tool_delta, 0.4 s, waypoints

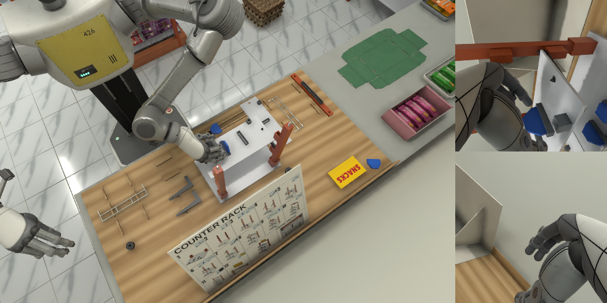R -435 643 28, 40 89 -24, 76 -46 -46, 57, tips 13 14 134, 26 87 136, 6 88 136, -11 44 72. L -50 733 322, 66 62 42, -54 1 84, 37, tips 13 -15 134, 16 -87 135, 7 -47 80, -11 -43 71. Base. Camera 1701, -2 92 38, 100 2 0

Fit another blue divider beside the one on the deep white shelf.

R500499499500500500499t500500500i500500500m500501500r500500499 L477574501500504498501t500500500i500500500m500500500r500499500 B500500500
